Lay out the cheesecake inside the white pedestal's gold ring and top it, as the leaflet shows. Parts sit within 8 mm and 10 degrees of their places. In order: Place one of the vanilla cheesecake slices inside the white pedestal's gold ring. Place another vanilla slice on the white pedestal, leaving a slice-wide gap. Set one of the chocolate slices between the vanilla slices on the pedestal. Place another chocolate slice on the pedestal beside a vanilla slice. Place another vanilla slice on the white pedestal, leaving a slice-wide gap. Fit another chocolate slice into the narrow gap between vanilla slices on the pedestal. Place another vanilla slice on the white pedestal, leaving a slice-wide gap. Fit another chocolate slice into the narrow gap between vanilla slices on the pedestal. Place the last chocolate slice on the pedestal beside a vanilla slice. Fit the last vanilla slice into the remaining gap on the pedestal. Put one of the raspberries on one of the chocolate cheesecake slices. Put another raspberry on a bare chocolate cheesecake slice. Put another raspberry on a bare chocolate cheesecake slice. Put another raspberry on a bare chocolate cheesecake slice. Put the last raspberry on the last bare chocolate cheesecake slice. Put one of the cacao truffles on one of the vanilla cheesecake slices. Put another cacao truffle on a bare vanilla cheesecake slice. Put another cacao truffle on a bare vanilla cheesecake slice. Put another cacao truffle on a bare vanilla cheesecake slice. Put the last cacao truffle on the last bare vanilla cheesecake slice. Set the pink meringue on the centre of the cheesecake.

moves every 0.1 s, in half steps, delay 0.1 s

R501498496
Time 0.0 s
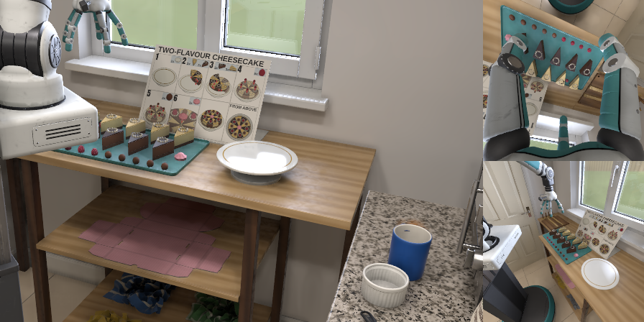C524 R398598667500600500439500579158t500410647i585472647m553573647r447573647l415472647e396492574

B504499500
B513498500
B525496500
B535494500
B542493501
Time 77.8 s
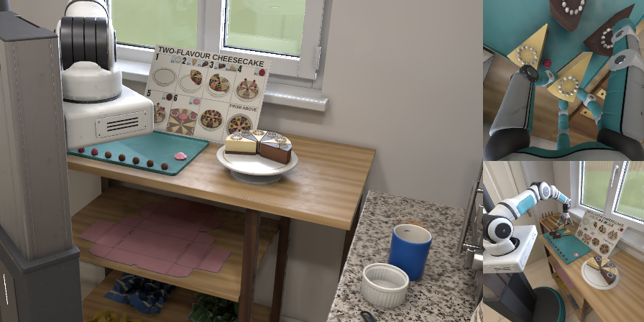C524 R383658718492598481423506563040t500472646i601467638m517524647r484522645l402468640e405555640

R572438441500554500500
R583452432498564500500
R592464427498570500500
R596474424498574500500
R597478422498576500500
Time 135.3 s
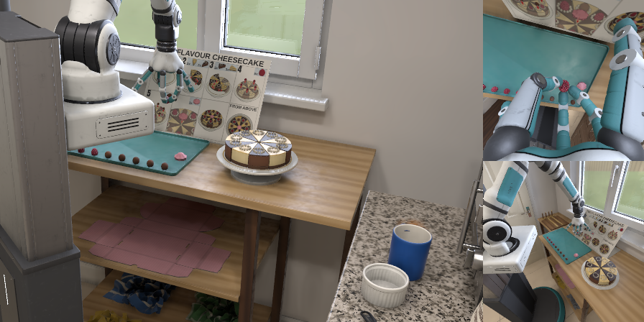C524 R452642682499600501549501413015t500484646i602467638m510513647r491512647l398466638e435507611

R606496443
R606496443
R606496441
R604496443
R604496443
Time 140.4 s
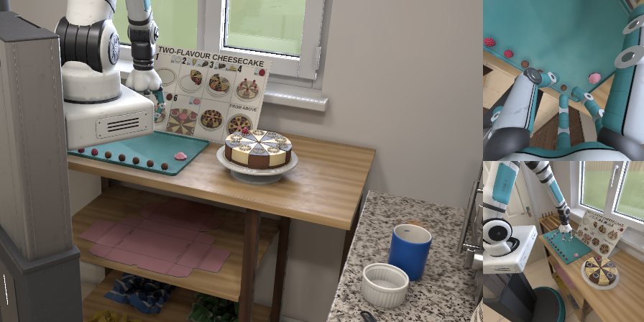C524 R430651660501600499583499445032t500476647i613463629m514520647r486520647l387464629e425502606

R384512509502480502500
R384514511500482502500
R384514511500482502500
R384514511500480502500
R384514511502480502500
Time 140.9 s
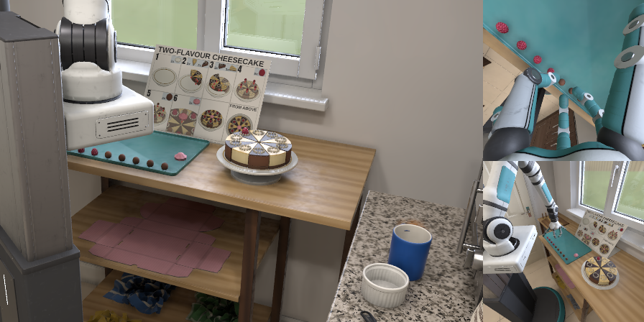C524 R401655663501600500591499459032t500476647i613463629m514520647r486520647l387464629e413505609

R386516510502482502500
R388516510500482502500
R396520509500482502500
R410524509500484502500
R441522505502490502500
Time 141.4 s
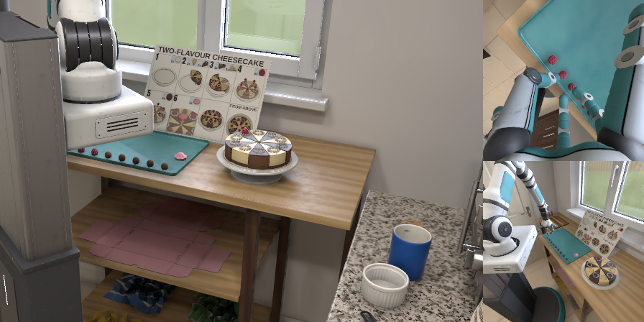C524 R372660666501600500597499475032t500476647i613463629m514520647r486520647l387464629e397512613

R471516502
R492506499500498500500
hold
hold
hold
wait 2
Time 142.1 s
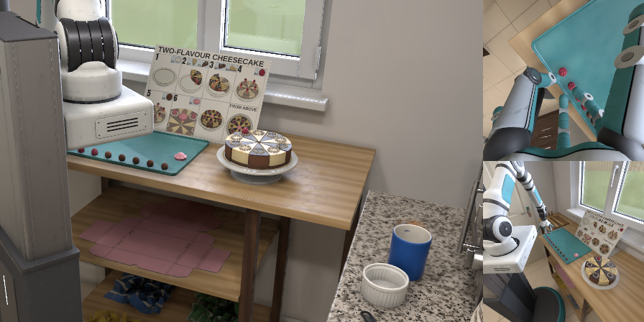C524 R366663667501600500598499479032t500476647i613463629m514520647r486520647l387464629e392516615

R500500500
hold
hold
R502498498
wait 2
R498522498502500502500
R496544498
R498554498
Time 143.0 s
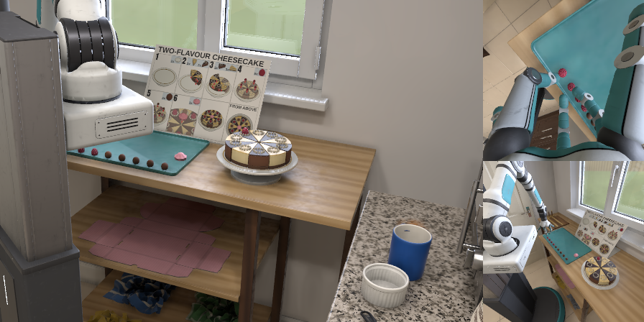C524 R365665667500600500598500479032t500476647i613463629m514520647r486520647l387464629e391517616

R500548500
R502536498
R500522498
R501510496
hold
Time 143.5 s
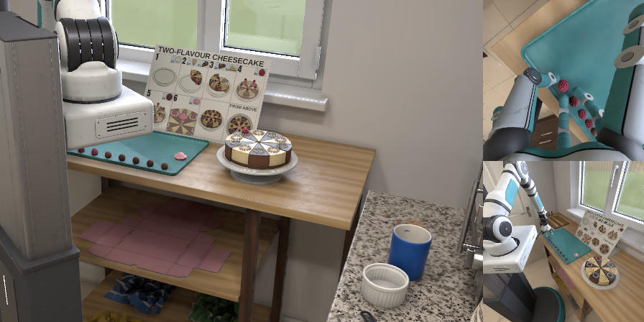C524 R365676667500600500598500479032t500476647i613463629m514520647r486520647l387464629e389525621

hold
hold
Rt500503500m498497500r502497500
Rt500507500m496494500r504494500
Rt500510500m494491500r506491500
Rt500509500m496495500r503495500
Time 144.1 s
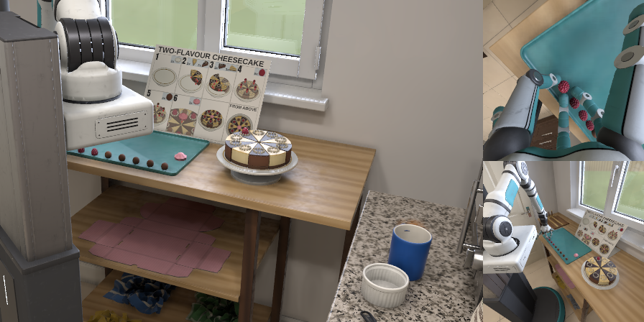C524 R365677667500600500598500479024t500480647i613463629m512516647r488516647l387464629e388525621

Rt500504498i497501503m497496498r502496498l502500502
Ri495502504r502497498l503501503
R502498498500502500500i495502505l505501504
Ri496502504l506502505
Ri495502504r502498499l506502505
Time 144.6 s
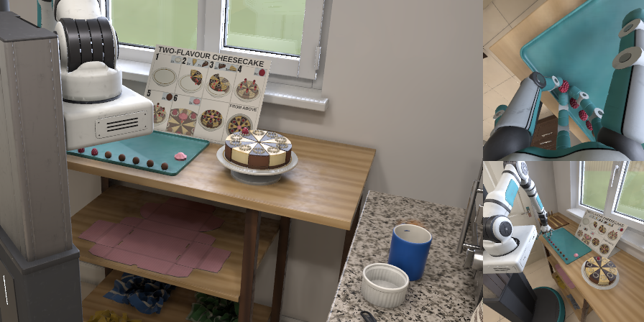C524 R365677667500600500598500478016t500484646i609465633m509513646r491513647l392465633e389525621

Ri498501502
Rl504502503
R500490500i499500501l503501503
R500472500i500499500l503501502
R508446497
